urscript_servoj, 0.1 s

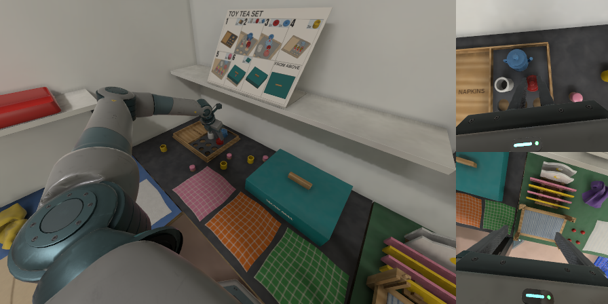R joints 140 62 -110 125 -57 98 -118, 410 -323 1147, 0 0 -100, 0 -100 0, 128. L joints 93 67 -113 84 -96 46 21, 691 564 823, 42 0 -91, 0 -100 0, 26. Torso joints 658. Base. Head 38 42. Camera 120 52 1390, 58 46 -67, 62 -79 0
servoj([2.4510, 1.0773, -1.9155, 2.1862, -0.9916, 1.7051, -2.0645]) # right
rq_move(0) # right
servoj([1.6265, 1.1712, -1.9729, 1.4730, -1.6784, 0.8051, 0.3737]) # left
rq_move(204) # left
set_torso([0.658])
set_base([0.000, 0.000, 0.0000])
set_head([0.6628, 0.7333])

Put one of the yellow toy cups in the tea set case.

servoj([1.6364, 1.1841, -1.9719, 1.4911, -1.6845, 0.8151, 0.3791]) # left
set_base([0.000, 0.000, -0.0004])
set_head([0.6610, 0.7328])
